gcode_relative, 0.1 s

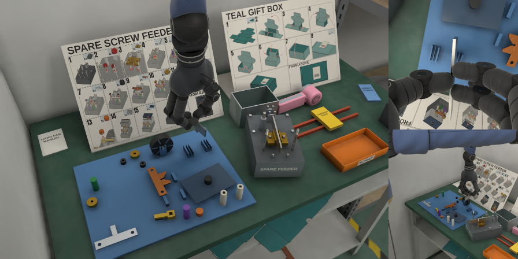R 742 -261 144, -1 -4 -100, 13 99 -4, 0, tips 0 -11 159, 15 8 161, -15 8 160. Base. Camera 268 198 734, 52 -51 -69, -69 -72 0

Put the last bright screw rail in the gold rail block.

G91 G1 X-3.0 Y-2.8 Z7.9 A0.5 B0.0 C6.3 S0.0
